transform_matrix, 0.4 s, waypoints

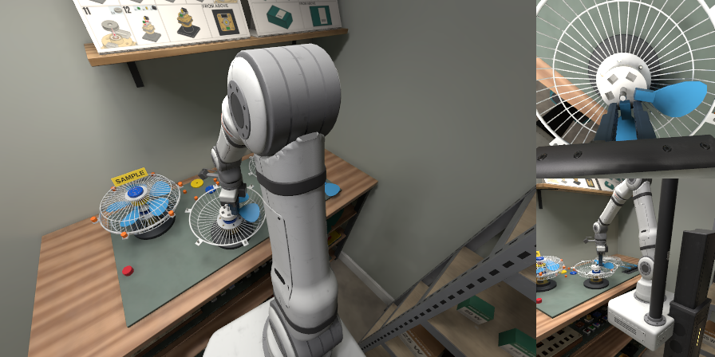R 457 -3 151, 0 0 -100, 83 -56 0, 21. Base. Camera -3 111 707, 66 -35 -67, -47 -88 0
matrix: 0.564 0.826 0.001 0.457 0.826 -0.564 0.000 -0.003 0.000 0.001 -1.000 0.151; gripper: 0.021
base: 0.000 0.000 0.000

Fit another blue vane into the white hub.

matrix: 0.586 0.811 0.000 0.458 0.811 -0.586 0.000 -0.018 0.000 0.001 -1.000 0.179; gripper: 0.026
